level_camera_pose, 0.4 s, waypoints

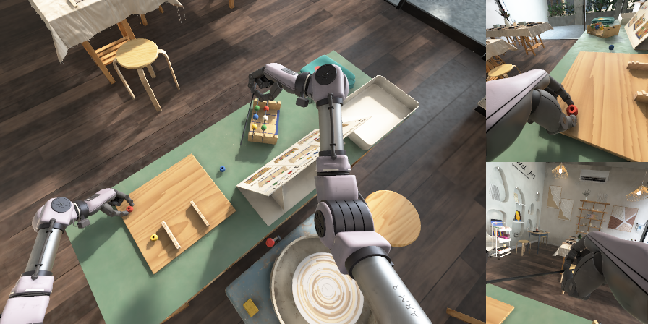R 28 533 478, -67 75 2, -52 -48 71, 0, tips 14 39 108, 21 50 109, 5 44 69, -11 40 61, -27 39 55. L -416 832 213, 45 88 -12, -25 0 -97, 9, tips 15 -28 124, 22 -60 125, 5 -44 68, -11 -40 60, -27 -38 55. Base. Head 0 65. Camera 857, 0 90 43, 100 0 0
R507633370433575502448452571000t500500500i500500500m500500500r500500500l500500500 L396708303545588488475500403009t500500500i500500500m500500500r500500500l500500500 B500500500 E500500

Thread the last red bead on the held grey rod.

R507633370433574502449452571000t503504498i500496497r500501499l500500499 L404699305548587493469509405000t501496499i500504499m500500499r500500499
